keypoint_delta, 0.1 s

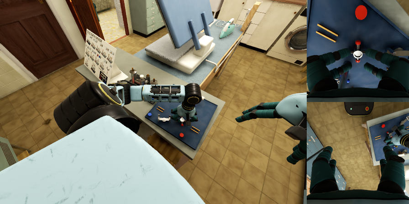R 301 301 121, 0 100 0, -59 0 81, 112, tips 19 -66 131, 19 66 131, -19 66 131, -19 -66 131. L 161 594 316, 1 100 0, -100 1 9, 27, tips 19 21 109, 19 -22 109, -19 -21 109, -19 21 109. Base. Head 54 53. Camera 633, 0 80 59, 100 0 0

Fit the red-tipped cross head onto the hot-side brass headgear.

R500500500 L500506501510499499492499501t500495500i500505500m500505500r500495500 B500500500
